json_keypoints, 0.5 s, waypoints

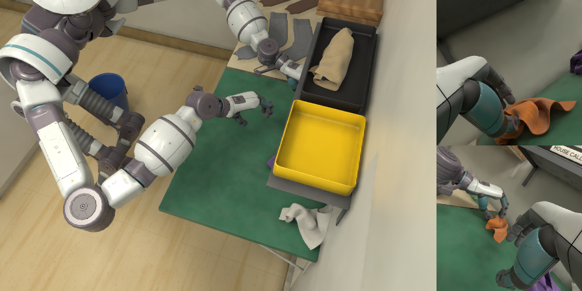R 778 0 906, 30 24 -92, 73 56 38, 60, tips 21 18 153, 30 99 155, 6 98 155. L 957 199 853, 64 -27 -72, -66 29 -70, 23, tips 22 -34 153, 30 -78 155, 6 -78 155. Base. Camera 931 -805 1918, -19 53 -83, 95 32 -1
{"right": {"points": [741.9, -27.8, 1017.1, 748.9, -22.1, 890.8, 807.8, 23.0, 921.7], "thumb": [21.3, 17.7, 153.4], "index": [30.0, 98.5, 154.6], "middle": [5.9, 98.3, 154.6]}, "left": {"points": [880.0, 231.5, 938.9, 942.5, 204.9, 837.7, 971.0, 192.4, 867.8], "thumb": [21.9, -34.1, 153.3], "index": [29.5, -77.8, 154.8], "middle": [5.7, -77.8, 154.6]}, "base": [0.0, 0.0, 0.000]}

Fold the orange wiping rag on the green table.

{"right": {"points": [741.9, -27.6, 1017.1, 749.0, -21.9, 890.9, 807.7, 23.0, 921.7], "thumb": [21.5, 17.5, 153.4], "index": [30.1, 98.7, 154.6], "middle": [5.8, 97.9, 154.6]}, "left": {"points": [879.3, 232.4, 935.9, 945.6, 204.2, 839.1, 962.8, 196.6, 856.5], "thumb": [21.1, -43.0, 153.3], "index": [29.5, -66.5, 154.9], "middle": [5.7, -68.3, 154.6]}, "base": [0.1, 0.1, 0.000]}
